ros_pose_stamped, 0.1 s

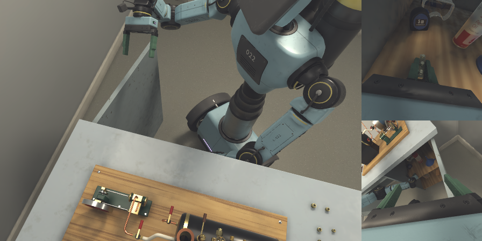R 421 -241 983, 50 62 -61, 55 -77 -33, 110. L 526 222 514, 57 62 -54, 73 -69 -2, 15. Camera 618 383 1666, -25 -40 -88, -87 50 2
right_pose: {position: {x: 0.4211, y: -0.2406, z: 0.9828}, orientation: {x: -0.873, y: -0.204, z: -0.350, w: 0.271}}
right_gripper: {position: 0.1100}
left_pose: {position: {x: 0.5259, y: 0.2215, z: 0.5138}, orientation: {x: -0.809, y: -0.343, z: -0.436, w: 0.195}}
left_gripper: {position: 0.0154}

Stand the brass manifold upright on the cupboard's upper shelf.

right_pose: {position: {x: 0.4210, y: -0.2407, z: 0.9827}, orientation: {x: -0.873, y: -0.204, z: -0.350, w: 0.270}}
left_pose: {position: {x: 0.5263, y: 0.2206, z: 0.5148}, orientation: {x: -0.808, y: -0.343, z: -0.436, w: 0.195}}
left_gripper: {position: 0.0000}
